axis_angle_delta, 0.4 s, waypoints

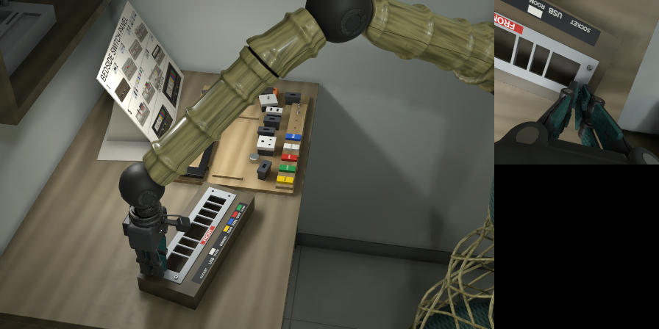R 924 -216 845, 1 1 -100, 60 80 1, 7. Base. Camera 1052 649 1868, -28 -70 -65, -93 36 0

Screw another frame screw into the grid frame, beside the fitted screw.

position: -0.5 -0.2 -0.2; rotation: 0.00 0.01 -1.00 49.1; gripper: 0.0
base: 0.0 0.0 0.0
